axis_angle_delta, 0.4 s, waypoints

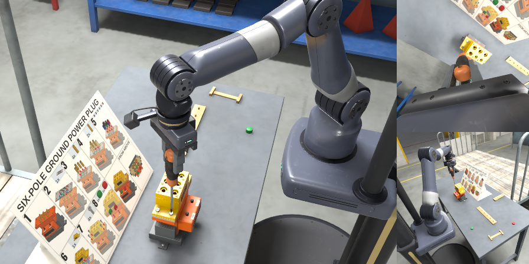R 406 395 1126, -1 0 -100, 76 -66 -1, 31. Base. Camera 187 1100 1893, 17 -72 -68, -96 -27 4

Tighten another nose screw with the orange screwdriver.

position: 0.3 -0.2 0.0; rotation: 0.00 -0.01 1.00 55.7; gripper: 2.1
base: 0.0 0.0 0.0
